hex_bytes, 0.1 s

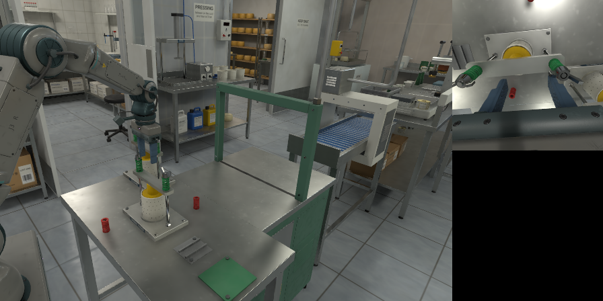R -251 422 904, 0 100 0, -71 0 71, 63. Base. Camera 663, 2 40 92, 100 -4 0

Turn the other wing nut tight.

86B8738068008008006E0800800800
